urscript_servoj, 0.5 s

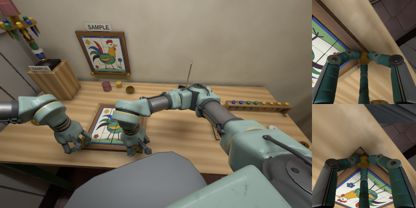R joints 67 19 -81 123 -154 128 154, 353 -33 38, 0 0 -100, 16 99 0, 22, tips 0 -19 145, 17 10 146, -16 9 146. L joints 107 34 -131 112 -105 65 -161, 454 191 37, 0 -1 -100, -82 58 0, 22, tips 0 19 146, 17 -9 146, -16 -9 145. Torso joints 295. Base. Head -21 47. Camera 101 -27 570, 63 -25 -73, -36 -93 0
servoj([1.1712, 0.3359, -1.4159, 2.1497, -2.6839, 2.2351, 2.6857]) # right
rq_move(216) # right
set_thumb([0.000, -0.019, 0.145]) # right
set_index([0.017, 0.010, 0.146]) # right
set_middle([-0.016, 0.009, 0.146]) # right
servoj([1.8642, 0.5903, -2.2935, 1.9476, -1.8369, 1.1267, -2.8071]) # left
rq_move(216) # left
set_thumb([0.000, 0.019, 0.146]) # left
set_index([0.017, -0.009, 0.146]) # left
set_middle([-0.016, -0.009, 0.145]) # left
set_torso([0.295])
set_base([0.000, 0.000, 0.0000])
set_head([-0.3675, 0.8196])

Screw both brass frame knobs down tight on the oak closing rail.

servoj([1.2113, 0.3417, -1.4535, 2.1502, -2.6224, 2.1730, 2.4960]) # right
rq_move(208) # right
set_thumb([0.000, -0.022, 0.146]) # right
set_index([0.019, 0.011, 0.146]) # right
set_middle([-0.019, 0.011, 0.146]) # right
servoj([1.8544, 0.6001, -2.2719, 1.9492, -1.8539, 1.1535, -2.5760]) # left
rq_move(207) # left
set_thumb([0.000, 0.023, 0.146]) # left
set_index([0.020, -0.010, 0.146]) # left
set_middle([-0.019, -0.010, 0.146]) # left
set_base([0.000, 0.000, -0.0001])
